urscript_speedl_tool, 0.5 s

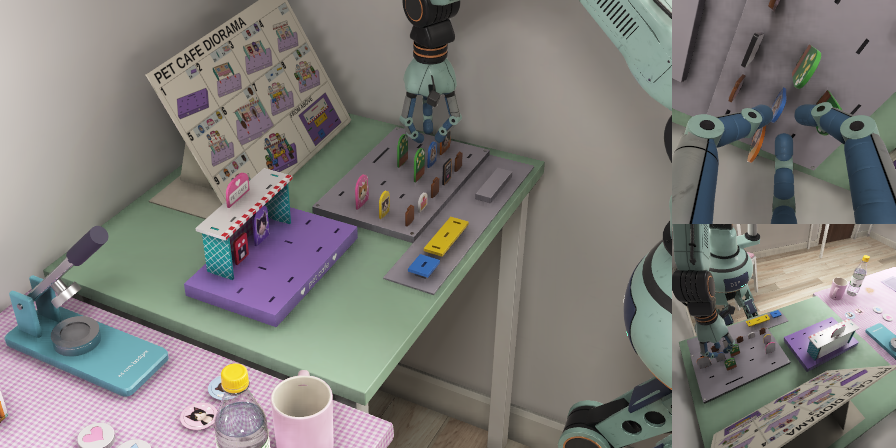R 136 911 1601, 0 100 0, -86 0 51, 24, tips 0 -20 147, 17 10 147, -17 10 146. Base. Camera 981, -2 57 82, 100 4 0

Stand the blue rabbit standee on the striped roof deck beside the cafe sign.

speedl(in_tool([-0.010, -0.002, 0.053, 0.00, 0.00, 0.00]), a=5)
rq_move(213)
set_thumb([0.000, 0.000, 0.000])
set_index([0.000, 0.000, 0.000])
set_middle([0.000, 0.000, 0.000])
set_base([0.000, 0.000, 0.000])
